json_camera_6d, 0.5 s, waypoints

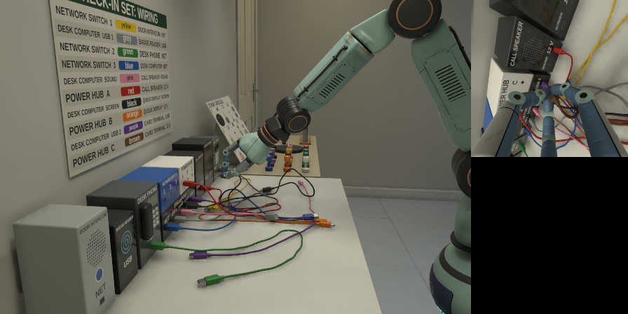R -26 43 1076, -70 61 38, 61 78 -12, 4, tips 0 -5 144, 12 4 146, -11 5 145. Base. Camera 381, -1 -98 -22
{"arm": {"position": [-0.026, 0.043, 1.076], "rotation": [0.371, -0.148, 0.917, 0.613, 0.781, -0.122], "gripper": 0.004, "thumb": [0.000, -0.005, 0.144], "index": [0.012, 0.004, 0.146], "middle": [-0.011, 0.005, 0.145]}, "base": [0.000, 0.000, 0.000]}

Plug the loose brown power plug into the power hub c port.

{"arm": {"position": [-0.061, 0.045, 1.056], "rotation": [0.184, -0.216, 0.959, 0.543, 0.835, 0.084], "gripper": 0.000, "thumb": [0.000, -0.001, 0.142], "index": [-0.009, -0.001, 0.134], "middle": [0.007, -0.001, 0.135]}, "base": [0.000, 0.000, 0.000]}
